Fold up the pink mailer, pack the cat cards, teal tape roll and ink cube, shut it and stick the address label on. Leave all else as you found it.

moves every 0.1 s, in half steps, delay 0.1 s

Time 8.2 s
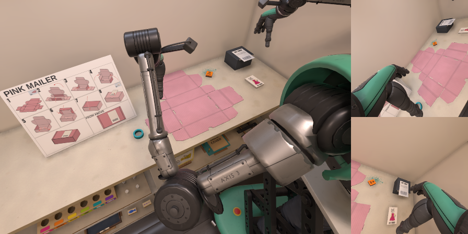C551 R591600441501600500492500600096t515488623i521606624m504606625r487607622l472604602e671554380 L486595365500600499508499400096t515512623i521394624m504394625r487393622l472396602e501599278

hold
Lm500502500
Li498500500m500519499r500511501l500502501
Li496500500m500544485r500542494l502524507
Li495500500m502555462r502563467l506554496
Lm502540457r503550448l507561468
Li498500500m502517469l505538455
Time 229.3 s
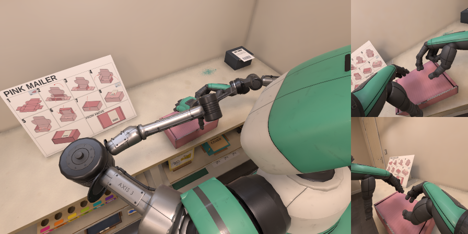C551 R524638375440566455424470557026t515526624i524567626m506567626r490540566l479539560e655614364 L514637359504599512555508417096t515512623i521394624m504394626r488394622l472396602e451593291

B467500500
B483500500
hold
hold
hold
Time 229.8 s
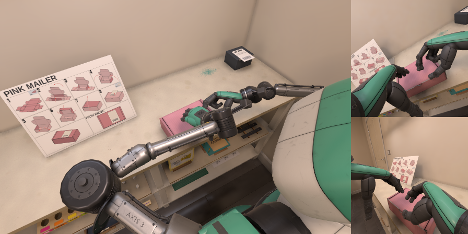C551 R528638367439566455424469558026t515526624i524567626m506567626r490540566l479539560e659614357 L518637351504599513556508417096t515512623i521394624m504394626r488394622l472396602e455593283

hold
hold
hold
hold
hold
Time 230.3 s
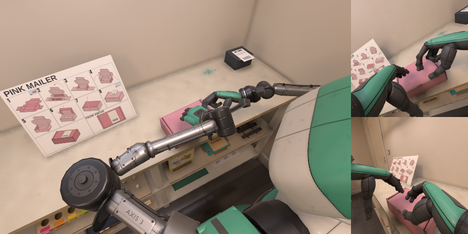C551 R528637366439566455424469557026t515526624i524567626m506567626r490540566l479539560e659614357 L519637350504599513555509417096t515512623i521394624m504394626r488394622l472396602e455593283

hold
hold
R526502534511510499500t500502500i499498500m500498500 L480498501496516502500
R553508570520520499500t501506499i499496499m500496499r500500499l500500499 L462496505493530504500
R565508586524524499500t500502500i500498500m500499500r500501500l501500500 L452494506492538506500
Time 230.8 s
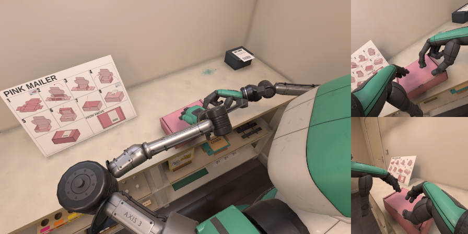C551 R534638373437569464428465560022t515528624i523565625m506565625r490540566l479539559e663612354 L515637351504599510546507412096t515512623i521394624m504394626r488394622l472396602e452594278

R565508584525524501500i500501500m500501500r500500501 L453494505492538506500
R565510586527524500500r500500501l500500501 L453496504490538507500
R565510586526524498500t500499500 L453496505489538505500
R564510587524524499500 L453496505491538504500
R563510585524524499500 L453494505492538506500
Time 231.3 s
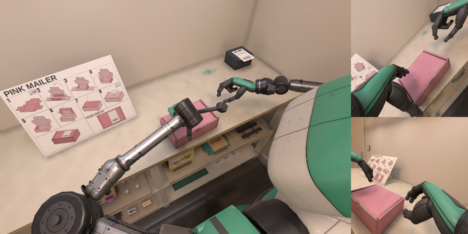C551 R550641396433574494441451565023t515528624i523566625m506566625r490540567l479539560e672608346 L503635352501600500513500401096t515512623i521394624m504394626r488394622l472396602e447595265

R561510581524524499500 L455496505492536506500
R559510578522522500500 L458496505492534506500
R554510571521522501500 L462496505494532505500
R549508567520520499500e506528486 L464496505494528505500e497494490
R546510564520520499500e502536486 L466500504491528504500
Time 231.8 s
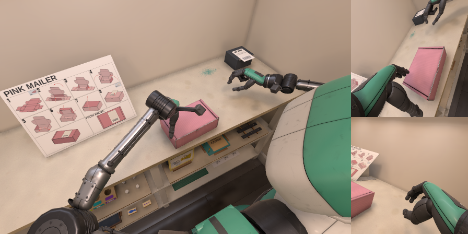C551 R565644416435573520453440565023t515528624i523566625m506566625r490540567l479539560e675611343 L493636353495600493484492402096t515512623i521394624m504394626r488394622l472396602e446598261

R553496574525522501500 L462486505494530505500
R562520579522524500500 L462506499489534505500
R563516589524526499500 L453498505490538507500
R562514592526526498500 L454498507492538506500
R563512589526526498500 L470498504495524503500
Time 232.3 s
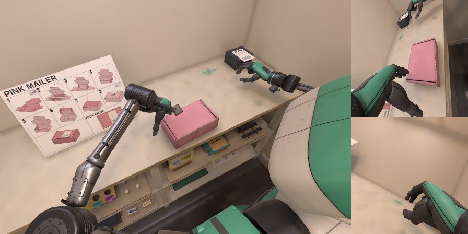C551 R580646438442566548465427558023t515528624i523566625m506566625r490540567l479539560e673626339 L482634354488599488455484412096t515512623i521394624m504394626r488394622l472396602e447595262

R561510586527526500500
R561510586527526500500
R561514586527526500500
R560512588527526500500
R556512584524524499500
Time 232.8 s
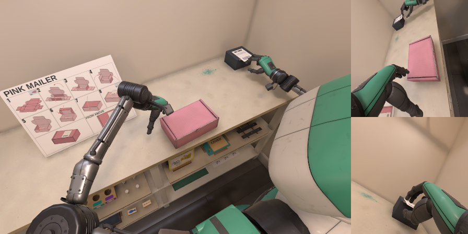C551 R597648462456552573477415547023t515528624i523566625m506566625r490540567l479539560e659644339 L481634354487598488451483414096t515512623i521394624m504394626r488394622l472396602e447595262

R534508554515516499500
R513502521
hold
hold
hold
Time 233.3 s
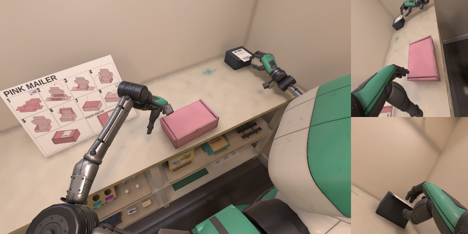C551 R602649469462547580480412542023t515528624i523566625m506566625r490540567l479539560e652648341 L481634354487598488451483414096t515512623i521394624m504394626r488394622l472396602e447595262

hold
R493498513
R486496525t500503500i500497500m500497500
R483496533t500505500i500495500m500495500
R484498530i500495500m500495500
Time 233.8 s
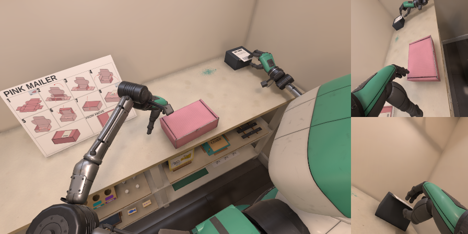C551 R600649473462547580479412542018t515530624i523564625m506564626r490540567l479539560e648646345 L481634354487598488451483414096t515512623i521394624m504394626r488394622l472396602e447595262

R489498519t500504500i500495500m500494500
Rt500504500i500495500m500495500
Rt500504500i500495500m500494500
Rt500504500i500495500m500494500
Rt500504500i500494500m500494500
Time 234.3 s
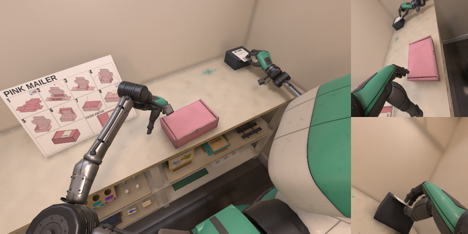C551 R599649476462547580479412542004t515536624i524556626m506555626r490540567l479539560e646645348 L481634354487598488451483414096t515512623i521394624m504394626r488394622l472396602e447595262

Rt500504500i500494500
R500498500t500501499i500499499m500498498
R499488503t500504499i499499499m500497498r500500498l500500498
R497476504t500504498r500500497
R497466504t500505499i500498499m500497499r500500497l501500497
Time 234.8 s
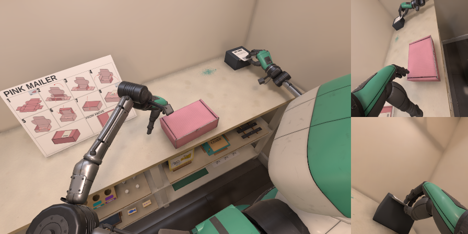C551 R598647476462547580479412542000t515538624i523553625m507552625r490540565l478539558e647644348 L480634354487598488451483414096t515512623i521394624m504394626r488394622l472396602e447595262

R497464504i500498499r500500497
R495456512l501501498
R490446521t501504499r500501498l500501498
R487434527
R482428522
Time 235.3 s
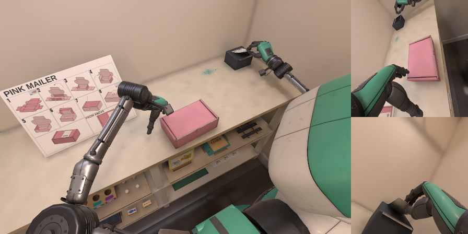C551 R596634480462547580479412542000t515539624i524552625m507552625r490541561l479540555e648637353 L481634354487598488451483414096t515512623i521394624m504394626r488394622l472396602e447595262

R468434489r500500499
R451452451
R441476422500498500500
R438490412
R439498410501498502500
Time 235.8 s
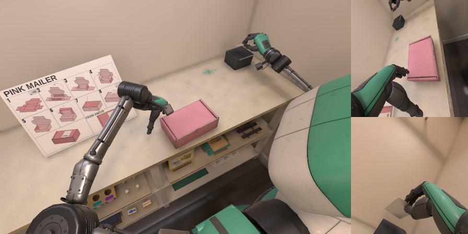C551 R584624468461547579479412542000t515539624i524552625m507552625r490541561l479540555e651640349 L481634354487598488451483414096t515512623i521394624m504394626r488394622l472396602e447595262

R436500409501498502500e501546462
R436500409e498540465
R436498409498496501500e492540466
R438498408e485540465
R438500408e481538467
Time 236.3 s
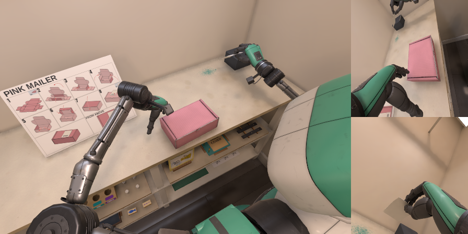C551 R568624444459547578479412542000t515539624i524552625m507552625r490541561l479540555e649651340 L481634354487598488451483414096t515512623i521394624m504394626r488394622l472396602e447596262

R436500409501498502500e476536470
R436500409e471536470
R437500411500498500500e467536470
R436498409500496500500e463534471
R436500409e461532471
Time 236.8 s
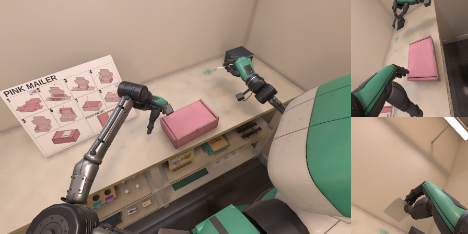C551 R551624421458547578479412542000t515539624i524552625m507552625r490541561l479540555e641661332 L481634354487598488451483414096t515512623i521394624m504394626r488394622l472396602e447596262

R437498411498498501500
R437500411498498501500
R436500409
R436500409500496500500
R438498408e450520463
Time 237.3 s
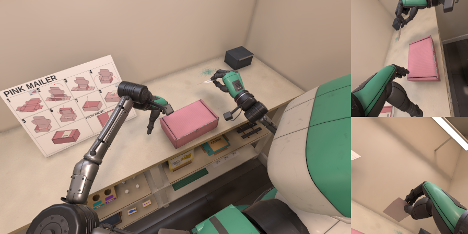C551 R534624397456547577479412542000t515539624i524552625m507552625r490541561l479540555e628669322 L480634354487598488451483414096t515512623i521394624m504394626r488394622l472396602e447596262

R438498408e450516463
R436498409499498503500e453510479
R436498409e463500507
R442500415500496500500e471492530
R464500446t502504499i499497500e482492527
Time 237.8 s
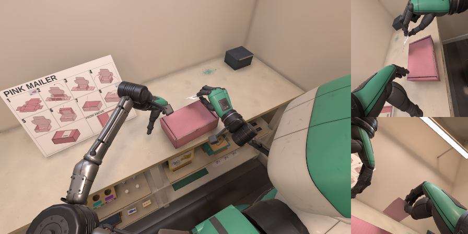C551 R518623374454546576479411542000t515539624i524552625m507552625r490541561l479540555e617670320 L480634354487598488451483414096t515512623i521394624m504394626r488394622l472396602e447596262

R486502480e493496513
Re500498504
hold
hold
hold
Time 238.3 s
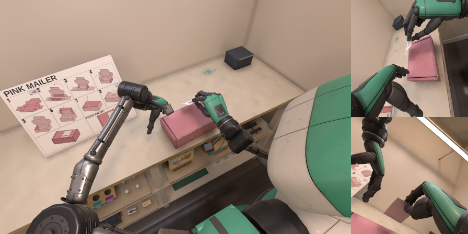C551 R516624371454547575479412542000t516539624i523552626m507552625r490541561l479540555e616670322 L481634354487598488451483414096t515512623i521394624m504394626r488394622l472396602e447596262

R501520497
R502540495
R502548490
R504540489
R505536488500502500500
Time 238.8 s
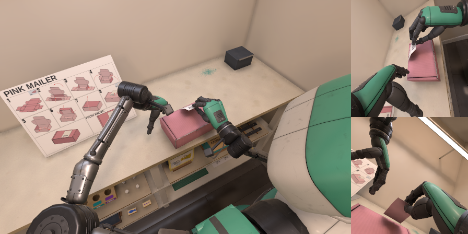C551 R517632370454547575479412542000t516539624i523552626m507552625r490541561l479540555e621671318 L481634354487598488451483414096t515512623i521394624m504394626r488394622l472396602e447596262

R505530488
R504518491
hold
hold
hold
R501508502501496497500e513494512
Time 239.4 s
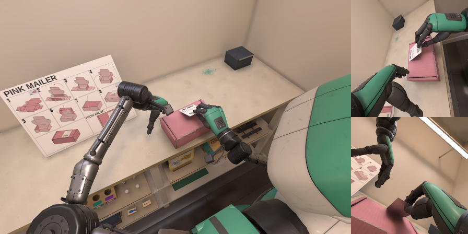C551 R518636368454547576479412542000t516539624i523552626m507552625r490541561l479540555e623671316 L480634354487598488451483414096t515512623i521394624m504394626r488394622l472396602e447596262

R501518502502494495500
R504524498503494496500
R505528493
R504530491
R503528492
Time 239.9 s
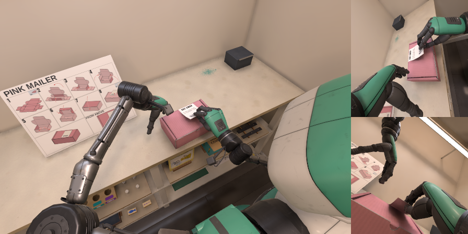C551 R518642368453547575475412540000t516539624i523552626m507552625r490541561l479540555e628670316 L481634354487598488451483414096t515512623i521394624m504394626r488394622l472396602e447596262

R502518495
hold
hold
hold
L530504516
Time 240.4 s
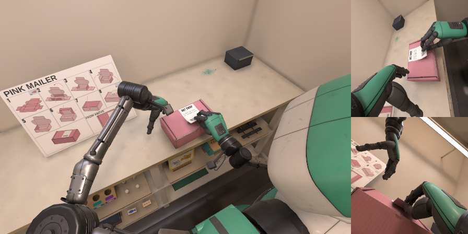C551 R518645367453547575475412540000t516539624i523552626m507552625r490541561l479540555e629670315 L480634354487598488451483414096t515512623i521394624m504394626r488394622l472396602e447596262

L563508531
L581510540498502501500
L579510541e520492562
L578512539e523490560
L573514537
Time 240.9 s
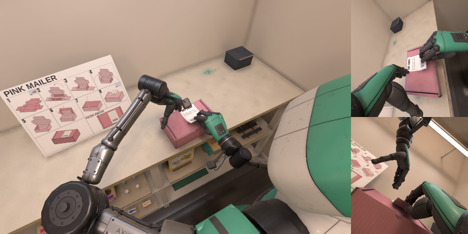C551 R518645367453547575475412540000t516539624i523552626m507552625r490541561l479540555e629670315 L497636362487598487451482415096t515512623i521394624m504394626r488394622l472396602e451594277

L551528526
L526542512
L506544504
L500538500
L499532498
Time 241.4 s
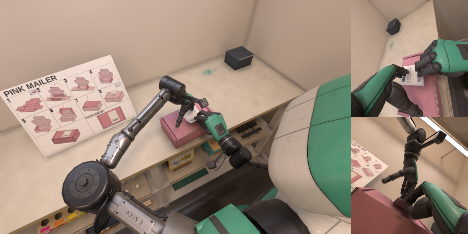C551 R518645367453547575475412540000t516539624i523552626m507552625r490541561l479540555e629670315 L505645367487598487451482415096t515512623i521394624m504394626r488394622l472396602e454598282

L501526497
Rt500504499i500498499m499499500 L499524498m501498500
hold
R501500502499500498500
Lm501496501
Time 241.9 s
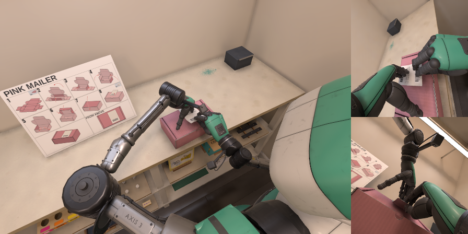C551 R519645366453547575475412540000t515539624i524552626m506552626r490541561l479540555e629670315 L506647367488599491451486414096t515512623i521395624m504396625r488394622l472396602e453599281

Li500499500
Lm501495501
Rt500503499
R499496503t500501500i500499500m500499500 Lm501494501
R499494503t500499500i500501500m500501500
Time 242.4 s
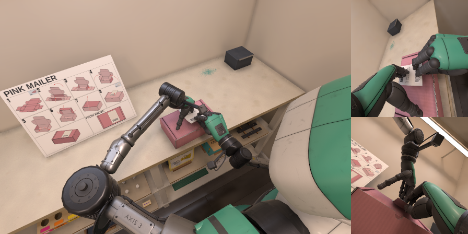C551 R519645366453547575475412540000t516539624i524552626m506552626r490541561l479540555e629670315 L506647367488599491451486414096t515512623i521395624m504396625r488394622l472396602e453599281

R501492502t500499500 Lm501493501
R500494500t500498500i500502500m500502500
R502494499t500498500i500503500m500503500 Li501498499m501492500
R503498496t500497499i500505500m500505500
R504500494t500495499i500507500m500507500r500500502l500500502 Lm501491499
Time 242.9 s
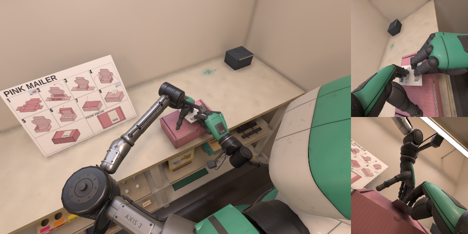C551 R519643367453547575475412540005t516534625i524554626m506555626r490541561l479540555e629670315 L506646367488599491451487414096t515512623i521395625m504396626r488394622l472396602e453599281

R505500493t499496499 Li500497499m501490499
R504498491
R506498490500500500500r500500502l500500502 Li500496499m500490500
R504498491 Li500499500
R504498491t500501499r500500502 Li500501500m498491500
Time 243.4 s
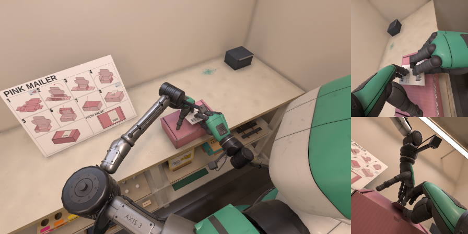C551 R520643365453547575475412540017t515529625i524561626m506561626r490541563l478540558e630670315 L506647367488599491451487414096t515512623i521393624m506394625r488394622l472396602e453599281

R506498490t500502499r500500502l500499501
R505500488 Lm497491499
R505498488t500503499
R505498488l501500501 Lm496492499
R507500492t500502500
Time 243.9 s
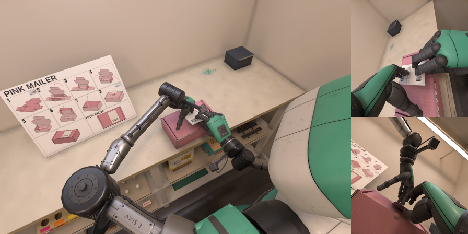C551 R520643363453547575475411539015t515531624i524561626m506561626r490541566l478539559e631670313 L506646367488599491450487414096t515512623i521398625m505392625r488394622l472396602e453599281

R506502495t500502501 Li500496499m496494500
R505502493
R505500493e505500502 L496520500
R505500493 Lm497494500
R505500493 Lm497495500
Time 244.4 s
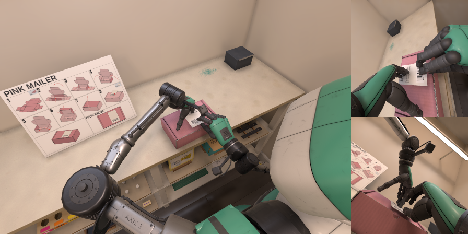C551 R522643360453547575475412539013t515533625i524561626m506561626r490541566l479539560e633670313 L506647367488599491450487414096t515512623i521394624m504392625r488394622l472396602e453599281

hold
R500502500
Lm497496500
hold
hold
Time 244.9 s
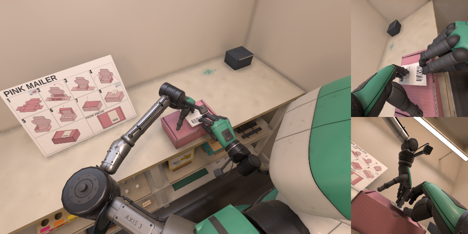C551 R523643359453547575475412540013t515533625i524561626m506561626r490541566l479539560e633670312 L506647367488599491450487414096t515512623i521394624m504392625r488394622l472396602e453599281

Lm497497500
hold
R496502506 Lm497497501
hold
R498502505 Lm497498501
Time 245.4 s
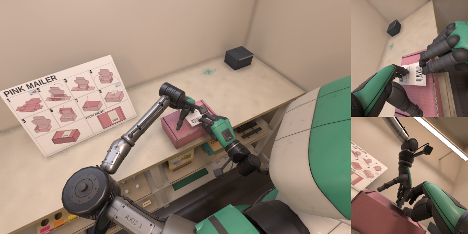C551 R523643359453547575475412540013t515533625i524561626m506561626r490541566l479539560e633670312 L506647367488599491450487414096t515512623i521394624m504392625r488394622l472396602e453599281

hold
hold
hold
Lm497498501
Lm497499501
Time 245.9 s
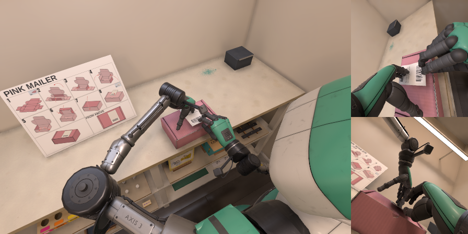C551 R523643359453547575475412540013t515533625i524561626m506561626r490541566l479539560e633670312 L506647367488599491450487414096t515512623i521394624m504392625r488394622l472396602e453599281

hold
hold
hold
R523472515 L494504501m498499501
R546442533t500498500i500502500m500502500 L495490498e504484509
R547438557t500492500i500508500m500508500 L498476496m498501501e503478505
